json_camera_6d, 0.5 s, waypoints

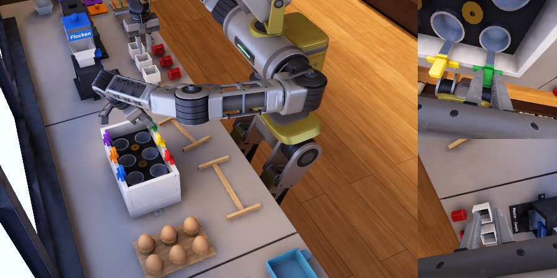R -226 -317 1504, 0 70 71, -91 29 -29, 22. L -187 -55 1327, 46 46 76, -41 -65 64, 15. Base. Camera 1070, 0 -70 -71
{"right": {"position": [-0.226, -0.317, 1.504], "rotation": [0.414, 0.647, -0.641, -0.910, 0.293, -0.292], "gripper": 0.022}, "left": {"position": [-0.187, -0.055, 1.327], "rotation": [-0.791, 0.603, 0.107, -0.408, -0.650, 0.641], "gripper": 0.015}, "base": [0.000, 0.000, 0.000]}

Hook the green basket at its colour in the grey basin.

{"right": {"position": [-0.227, -0.317, 1.504], "rotation": [0.415, 0.650, -0.637, -0.910, 0.296, -0.290], "gripper": 0.022}, "left": {"position": [-0.187, -0.056, 1.325], "rotation": [-0.788, 0.607, 0.102, -0.416, -0.647, 0.638], "gripper": 0.026}, "base": [0.000, 0.000, 0.000]}
